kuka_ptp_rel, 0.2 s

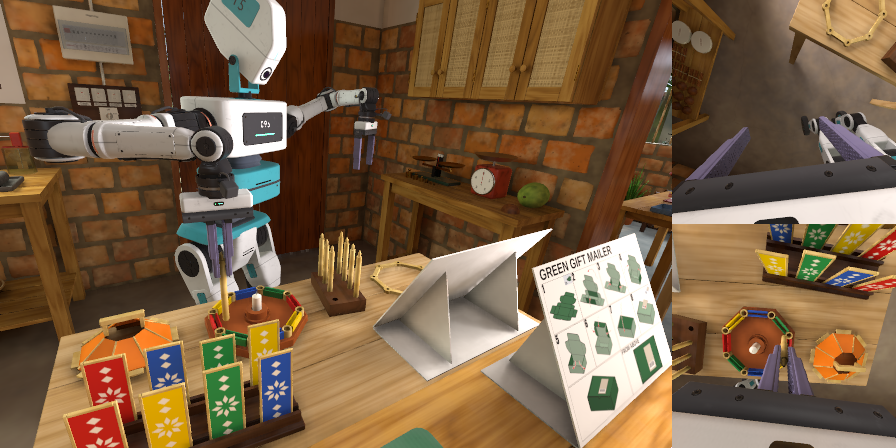R joints 106 87 -105 113 -89 91 64, 366 -437 191, 1 0 -100, -62 -79 -1, 13. L joints -15 108 29 118 -68 93 -145, 349 375 300, 0 0 -100, 0 -100 0, 128. Torso joints 372. Base. Camera 837 -899 538, -40 85 -35, 90 44 6

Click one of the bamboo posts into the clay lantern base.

R: PTP_REL {A1 -0.73, A2 1.74, A3 -0.23, A4 -0.04, A5 -0.82, A6 -0.70, A7 -1.73}
R: GRIP(0.0)
L: PTP_REL {A1 0.06, A2 -0.03, A3 0.01, A4 0.06, A5 0.00, A6 0.04, A7 0.05}
